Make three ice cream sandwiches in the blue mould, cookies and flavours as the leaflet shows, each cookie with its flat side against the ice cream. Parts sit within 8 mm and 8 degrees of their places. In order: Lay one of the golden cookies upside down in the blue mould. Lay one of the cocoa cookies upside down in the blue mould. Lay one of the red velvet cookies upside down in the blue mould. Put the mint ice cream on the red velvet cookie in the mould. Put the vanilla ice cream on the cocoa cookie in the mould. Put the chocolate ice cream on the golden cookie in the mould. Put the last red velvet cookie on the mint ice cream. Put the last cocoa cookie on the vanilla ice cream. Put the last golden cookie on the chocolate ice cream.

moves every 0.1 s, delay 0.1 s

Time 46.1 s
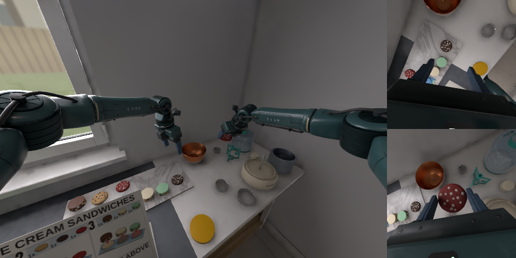C528 R543592400481581556595500532069e589533305 L477591368511599513575500434080e427524301 E496528

B501499492
B500499492
B500498493
B500498493
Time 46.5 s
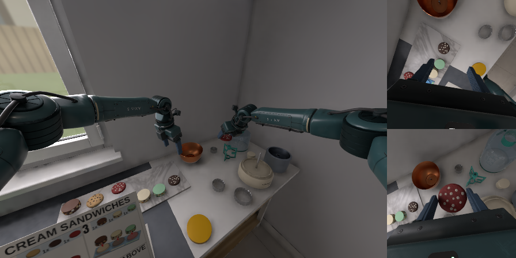C528 R543592400481581556595500532069e589533305 L477591368511599513575500434080e427524301 E496528

B500499494
B500499494
B501499495
B501499495
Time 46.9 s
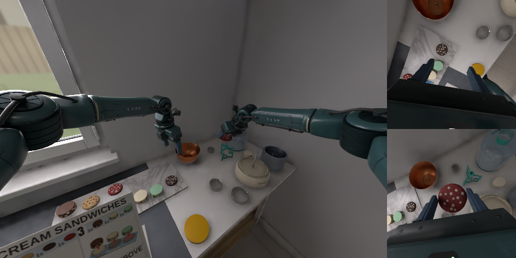C528 R543592400481581556595500532069e589533305 L477591368511599513575500434080e427524301 E496528

B500499495
B500499496
B500499497
B500499497
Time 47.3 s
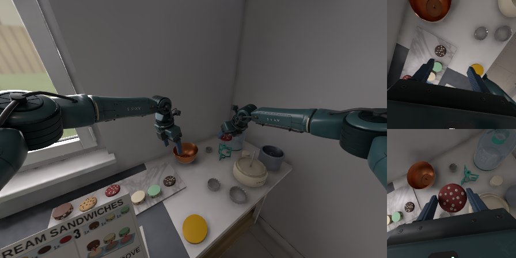C528 R543592400481581556595500532069e589533305 L477591368511599513575500434080e427524301 E496528

B500499497
hold
B500500499
hold
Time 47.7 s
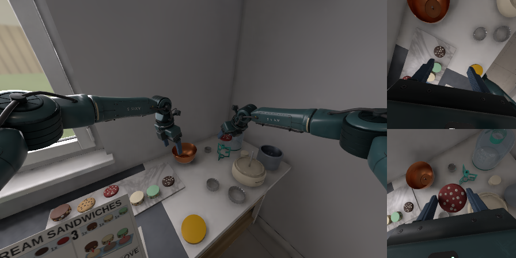C528 R543592400481581556595500532069e589533305 L477591368511599513575500434080e427524301 E496528

B500499494
B501496483
B501494474
B501495477
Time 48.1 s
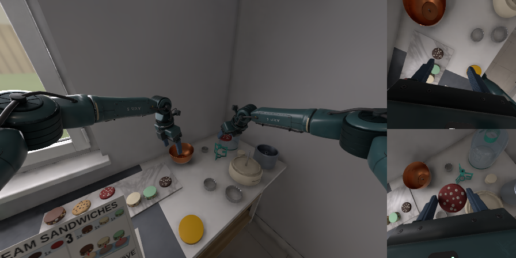C528 R543592400481581556595500532069e588533306 L477591368511598513575500434080e426524300 E496528

hold
hold
hold
hold
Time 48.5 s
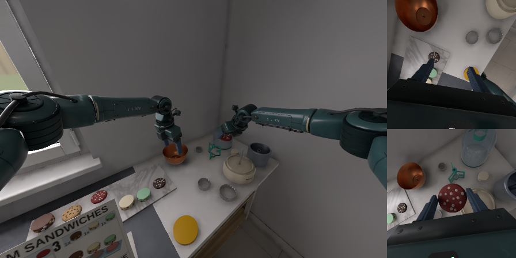C528 R543592400481581556595500532069e589533305 L477591368511599513575500434080e427524301 E496528

hold
R500500500 L500500500 E504500
E523501
E554503
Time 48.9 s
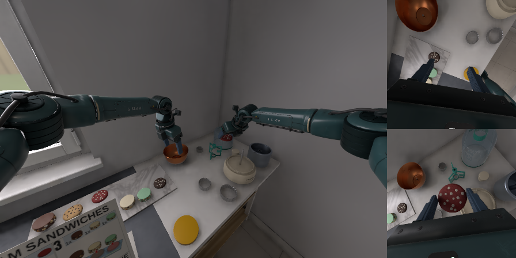C528 R544592400482581556595500531069e590533304 L479591368511599513575500434080e428524302 E497528

E587504
E611505
E620506
E610506
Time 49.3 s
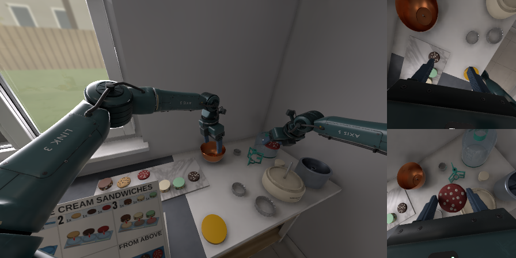C529 R604592371503581559600500494069e612532265 L532590366515599508545500411080e460524323 E518529

E584504
E549502
hold
hold
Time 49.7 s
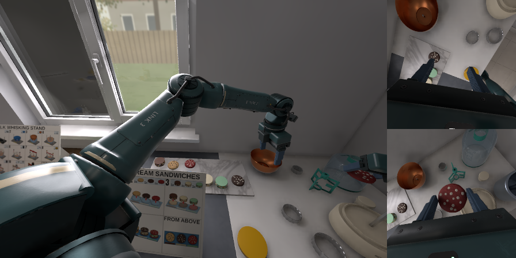C530 R647592327523581554592500461069e618532225 L577590347517599502512500401080e495523331 E538530

hold
hold
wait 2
R498500500500501503500 L499500499498500499500
R495500499500503507500 L499500498496499498500
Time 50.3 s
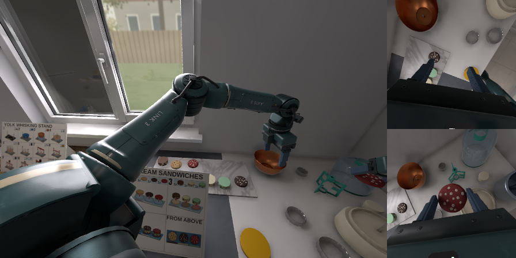C530 R649592325523581554591502459069e618532223 L579590346518598501511499401080e496523331 E539530

R491501499499505512500 L497501496494498495500
R488502498499507517500 L496502494491497493500
R481503497498509522500 L495502492488497492500
R476504496498511527500 L494502490487497492500
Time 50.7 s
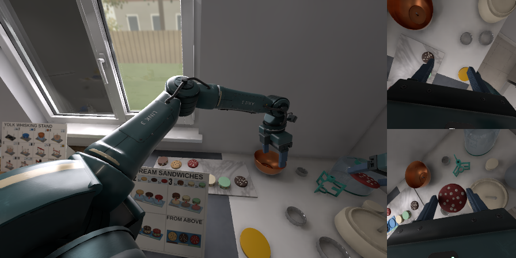C530 R644592324510585551585519451069e618534224 L578590344525596491514487402080e492525334 E539530

R470505495498512529500 L493503488487498492500
R466505494498513529500 L492504487488498492500
R461506494498512528500 L491504485488497491500
R459506493498512528500 L491504484487497491500
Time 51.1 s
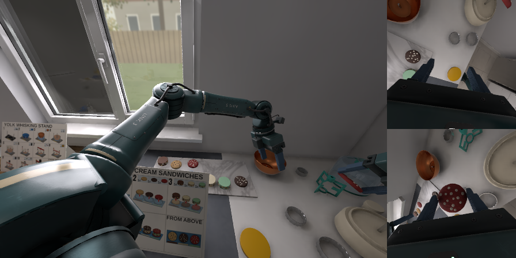C530 R630595322482585549559549436069e619538223 L574592338537589475515467407080e482530339 E539530

R457506493498512529500 L490505484487497492500
R456507493498512529500 L491504484488497492500
R456507493498511528500 L491504483488497492500
R456506494499511528500 L491505483488497492500
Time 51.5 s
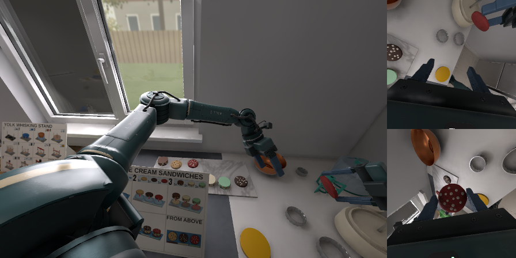C530 R609598318454571554515565426069e622545216 L570594330551576459513446417080e468538344 E539530

R456506494499512528500 L492505484488497491500
R457506494498512528500 L493505485487497491500
R459506494498511528500 L494505485487498492500
R461505495498511528500 L495504486488498492500
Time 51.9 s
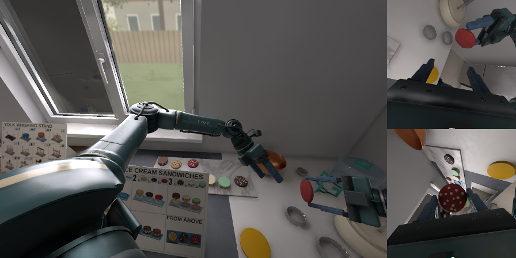C530 R590601316439549562473561426069e623555208 L567596323562560449509430429080e459548345 E539530

R464504496498512529500 L496504488488497492500
R468503497499512528500 L497504489489497492500
R473503498499510524500 L499504492492498495500
R479502498499508520500 L501503494495499497500
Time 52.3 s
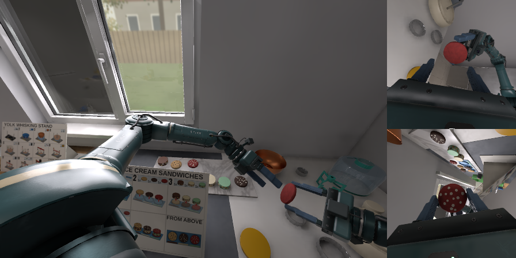C530 R577602315436527572442543431069e622565204 L565597318569545444504420440080e454555344 E539530

R485500499499506514500 L501502496
R489500500500503508500 L501501497
R493499501500501504500
R496500501
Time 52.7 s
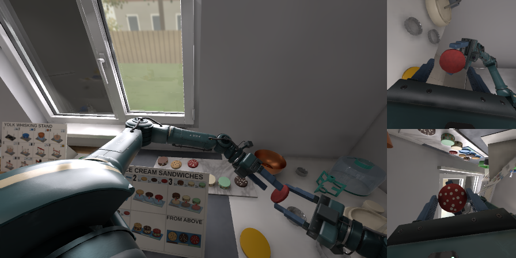C530 R570602315437516576429530436069e619574201 L566598317570542443503418443080e454558343 E539530

hold
hold
R500500500
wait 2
L503502496
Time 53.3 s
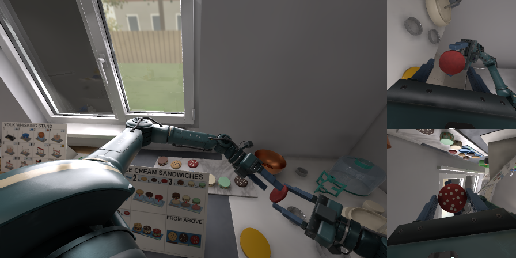C530 R570602315437516576429530436069e619574201 L566598317570542443503418443080e454558343 E539530

L507504492
L508505491
L507504494500500500497
L505503497
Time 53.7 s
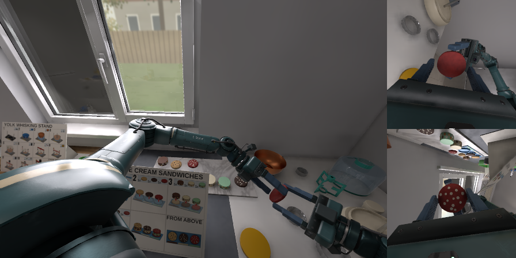C530 R570602315437516576430530436069e619574202 L569600314570542443503418443078e457559343 E539530

L503502498500500500497
L501500499500500500497
L500500500500500500497
L499500500500500500497
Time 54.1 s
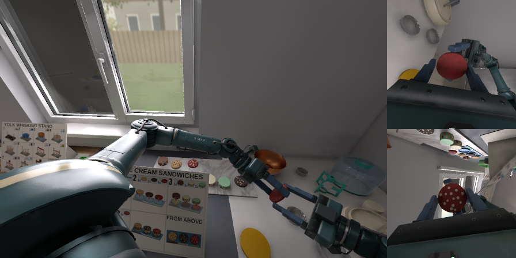C530 R570602315437516576430530436069e619574201 L570600313570542443503418443072e458559343 E539530

L499500500500500500497
L500500500500500500497
L500500501500500500497
R500499500500500500511
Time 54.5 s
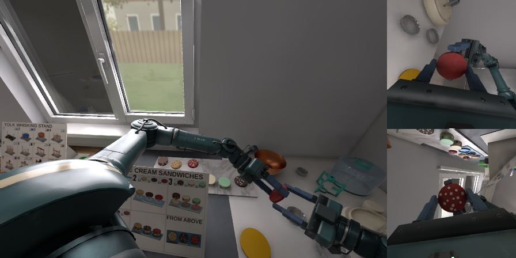C530 R570603315437516576430530436069e619574202 L569600313570542443503418443069e458559343 E539530

L500500500500500500497
R500500500 L500500500
Le502495501
R501501499 L500499500
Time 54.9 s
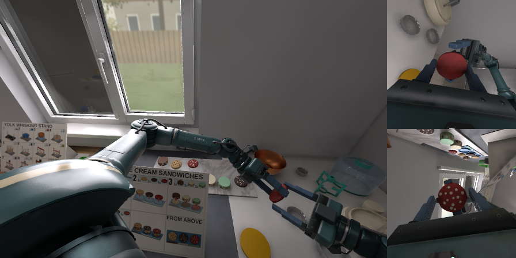C530 R570602315437516576430530436080e619574202 L569600313570542443503418443069e458559343 E539530

R504502497 L496496503
R507504494 L491492506
R508505493 L483489514503502501500
R507505494 L475489521508505504500
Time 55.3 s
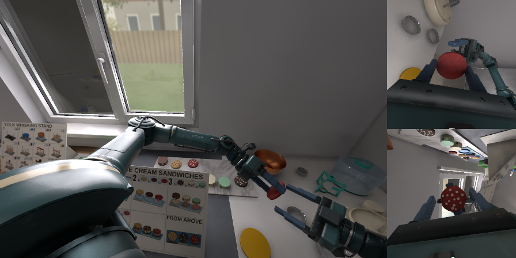C530 R572604313437516576430530436080e619574199 L565597317569544443502419441069e454556344 E539530

L465496529513509507500
L457504535517512510500
L452513539519513511500
R500500500 L451520539519513511500
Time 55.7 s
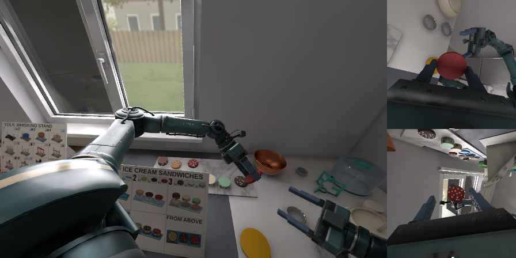C530 R573604312437516576430530436080e619574198 L548598331553565446501436423069e447548344 E539530

L451526539518513510500
L452529539517512510500e488494498
L453532538517511510500e491495498
L455534537517511510500e493498498
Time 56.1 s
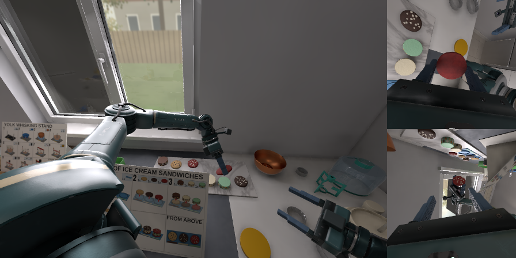C530 R573605312437516576430530436080e619574198 L529609346536582456494455411069e442546343 E539530

L455537537517512510500
L456538536518512510500
L458540534519513511500
L461541532520513511500
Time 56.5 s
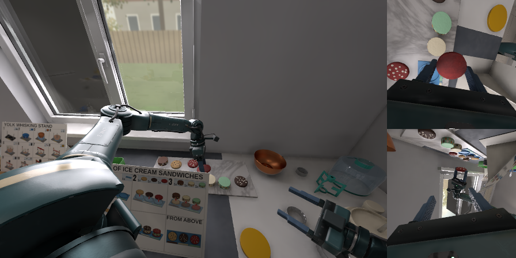C530 R573605312437516576430530436080e619574198 L510625362517595475482478404069e439546342 E539530

L469537526518512510500
L477531519515510508500
L487523511510506505500
L494516505505503503500
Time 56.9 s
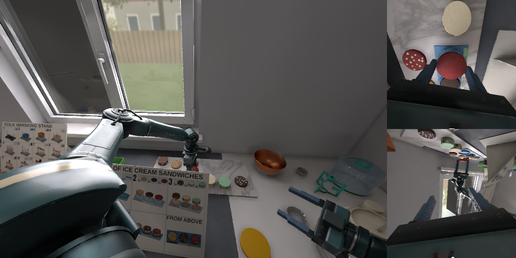C530 R573605312437516576430530436080e619574198 L497640372501600497468498405069e438549342 E539530

L497509502
L499504501
hold
hold
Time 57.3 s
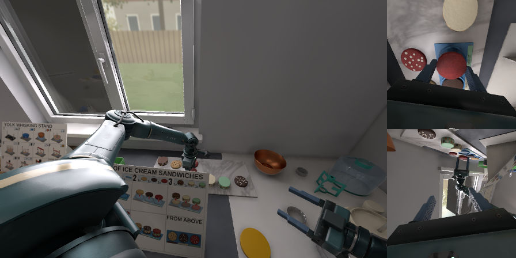C530 R573605312437516576430530436080e619574198 L496643373500600500466500406069e439551342 E539530

L500500500
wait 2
L500506499
L500512499e505502501
L500513499
L501510500500500500511
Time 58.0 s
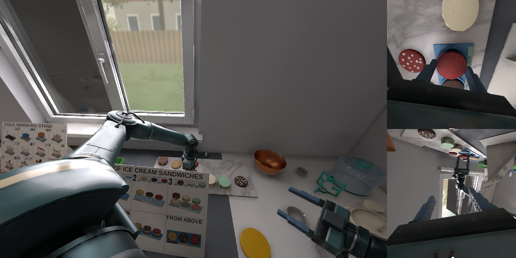C530 R573605312437516576430530436080e619574198 L496646373500600500467500406069e440551342 E539530

L500507499
L500503500
hold
hold
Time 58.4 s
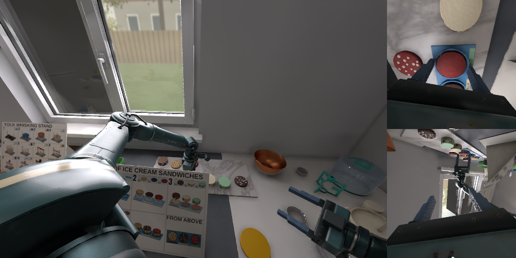C530 R573604312437516576430530436080e619574198 L496649373500600500467500406080e442553342 E539530

hold
R500499500 L500494500
R500498499 L502488499
L513483497500497500500
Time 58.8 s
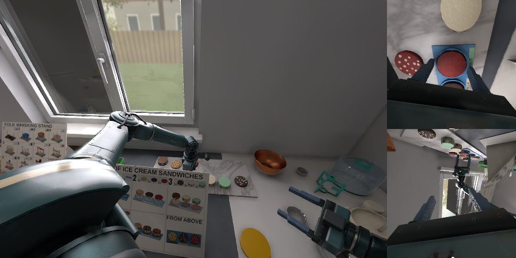C530 R573604312437516576430530436080e619574198 L497647373500600500467500406080e441552342 E539530

L526482493500494500497
L542486490500492500500
L553491487500492500497
L559495486500492500500
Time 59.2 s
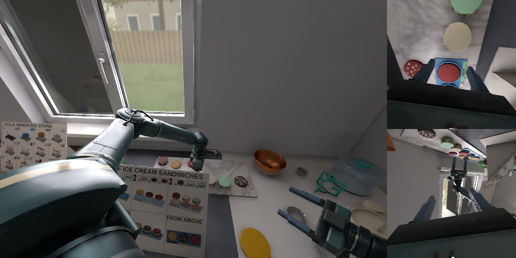C530 R573604312437516576430530436080e619574198 L510641370500600500476500403075e447550344 E539530

L560498486500491500500e552503500
L552501487500492500500e548504497
L542503489500493499500e537505495
R500500500 L528505493500495499500
